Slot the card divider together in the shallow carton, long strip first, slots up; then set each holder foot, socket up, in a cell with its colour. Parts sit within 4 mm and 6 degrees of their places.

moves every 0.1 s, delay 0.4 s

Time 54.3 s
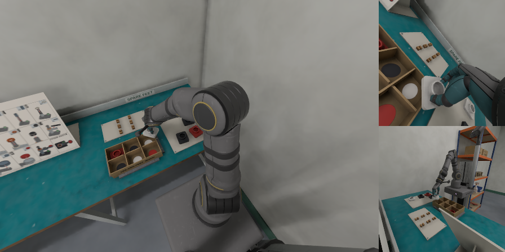C552 R447648354501600500443500582020t513517604i512560605m505538553e512551296

R484501468499476500500
R484501468500476500500
R484503468500477500500e514515528
R485506471500478500500e511519531
R487508475499480500500
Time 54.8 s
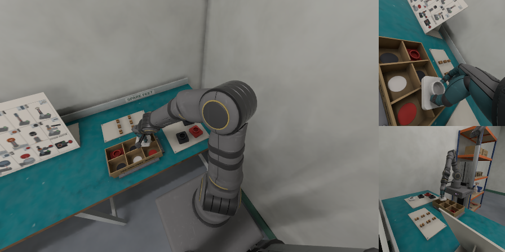C552 R440648340500600500418500557020t512517604i512560605m505538553e516551298

R492507484499486501500
R496503492
hold
hold
hold
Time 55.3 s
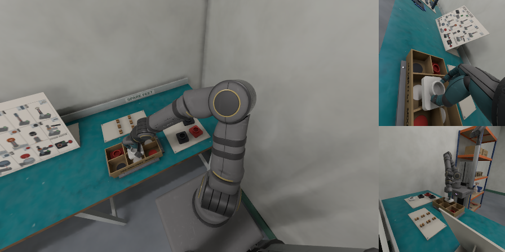C552 R433650327501600500404501527020t511517604i512560605m505538553e522557309

R500506501497501501500
R500514501494502501500e501514517
R500522501494502501500
R501526501
R501527500499499500500
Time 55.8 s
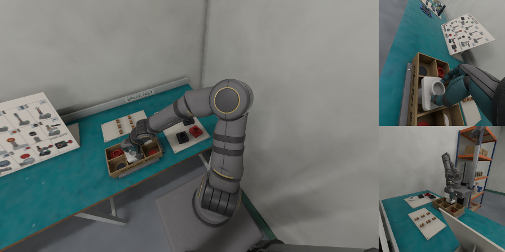C552 R432651325500600500402500521020t511517604i512560605m505538553e522559312

R501526500500498500500t502515497i503485496
R501518500t501505499i501495499
R501510501t500499500i500501500
Rt500499500i499501500
Rt500498500i500502500
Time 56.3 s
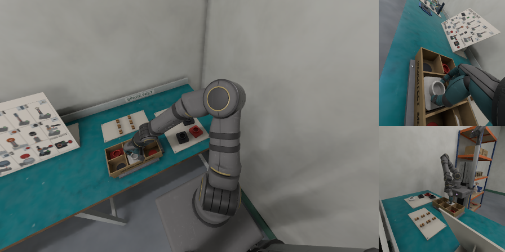C552 R432660325499600494403500522020t511517604i512561605m505538553e518563316

Rt500498500i500502500
Rt500496500i500505500m500500501
Rt501497500i500503500m500499505
R500498500t501499500m500498506
R500486500i501500500m500499506
R501472501t501498500i501502500m500500505
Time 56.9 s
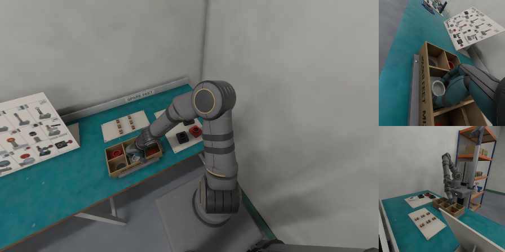C552 R432665325499600494402500521024t511514604i512564606m505538553e512562315

R505460505500504500500t501497500i501503500
R510458509500509500500i500503500
R517467516500515500500m500500501
R523480522500520499500e512478470
R527491527500523499500e503476466
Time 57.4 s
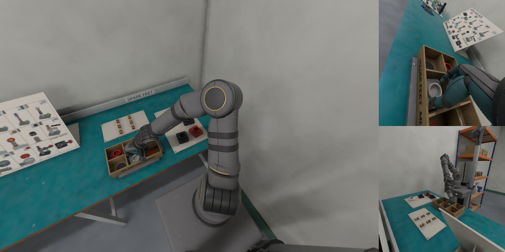C552 R432660325499600494402500521028t512511604i513567606m505536561e518564317

R529497529500524499500e495477465
R530499529500524499500e492480467
R530499530500523499500e488483469
R530499529501523499500e486485472
R530499530501524499500e484488475
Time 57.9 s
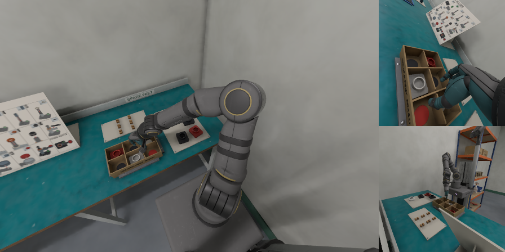C552 R440649333498600495411501545031t513509604i513570606m505537562e528558309

R530500529501524499500e484491479
R530500530500524499500e484494483
R529500529500524499500e487496488
R529499530501524499500
R530499529501523499500
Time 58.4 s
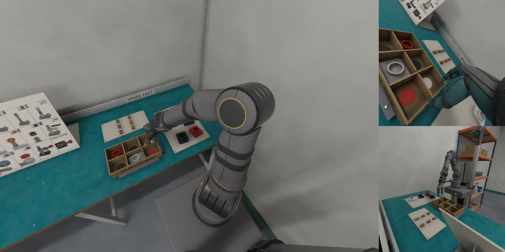C552 R453649345498600496431501573031t513509604i513570606m505537562e523551297

R530499530501523499500
R530499530500524499500
R530500530500524498500
R530500529501524498500
R530500529501523499500
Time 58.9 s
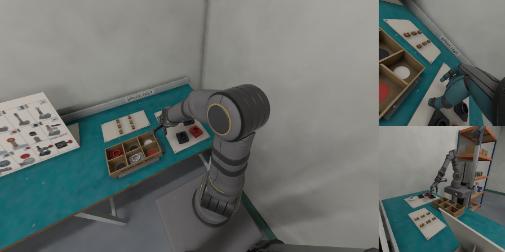C552 R466649358497600497461502592031t513509604i513570606m505537562e518549292

R530500529501524499500
R530501530501524499500
R529503529500524499500
R529505529500524499500
R529510528500524499500
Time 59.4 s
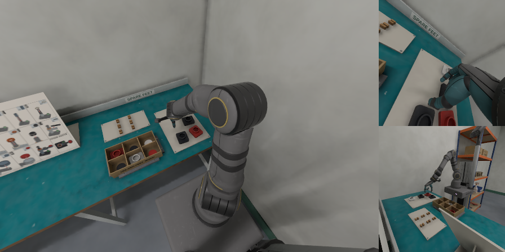C552 R478649370498600498495502600031t513509604i513570606m505537562e519551296

R526514526501523498500
R521520521501522498500
R515523514501519499500
R508518508501513499500
R503510503
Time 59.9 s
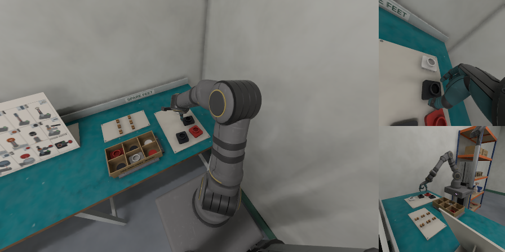C552 R491651383499600499530502595031t513509604i513570606m505537562e520555305

hold
R500500500
hold
R501500501
R501505501
